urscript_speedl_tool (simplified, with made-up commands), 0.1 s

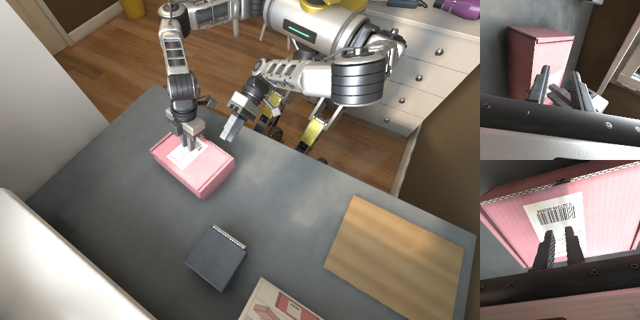R -191 605 403, -14 98 -16, 77 0 -64, 17. L -64 561 400, -55 53 -65, -34 -85 -40, 30. Base. Camera 1459, -4 87 49, 100 5 0

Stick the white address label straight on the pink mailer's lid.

right: speedl(in_tool([0.046, 0.000, 0.057, 0.00, 0.00, 0.00]), a=5)
right: rq_move(216)
left: speedl(in_tool([0.000, 0.000, 0.000, 0.00, 0.00, 0.00]), a=5)
left: rq_move(185)
set_base([0.000, 0.000, 0.00])
